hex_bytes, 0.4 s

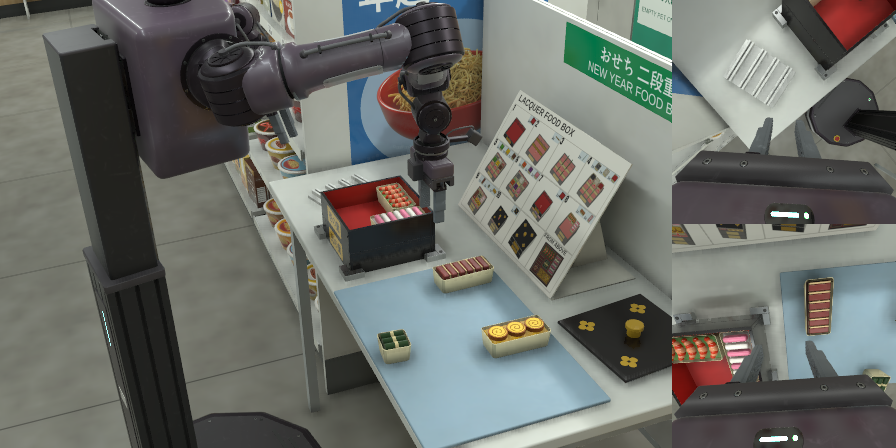R 141 831 1493, 0 100 0, 31 0 -95, 60. L -163 803 1833, 29 95 -15, -45 0 -89, 31. Base. Camera 980, -3 50 87, 100 6 0

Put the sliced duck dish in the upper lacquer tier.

94BB09A1C7F97FF8036B4800800800800800800B84800800800
